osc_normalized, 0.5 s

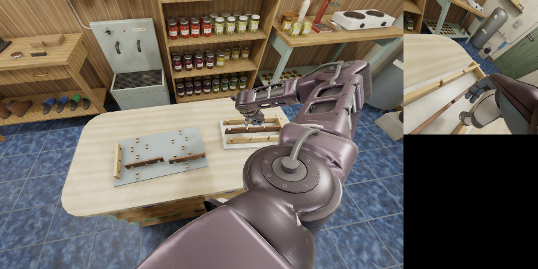R 277 -539 111, 4 6 -100, -36 -93 -7, 23, tips 12 21 105, 20 57 106, 6 57 106, -8 34 55, -18 32 50. Base. Head -44 55. Camera 102 -55 681, 41 -40 -82, -70 -72 0

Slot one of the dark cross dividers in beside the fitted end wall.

[0.309, 0.630, 0.000, -0.028, -0.014, 0.558, 0.43, 0.000, 0.000, 0.000, 0.000, 0.000, 0.000, 0.000, 0.000, 0.000, 0.000, 0.000, 0.000, 0.000, 0.000, 0.000, 0.000, 0.000, 0.000, 0.000, 0.000]
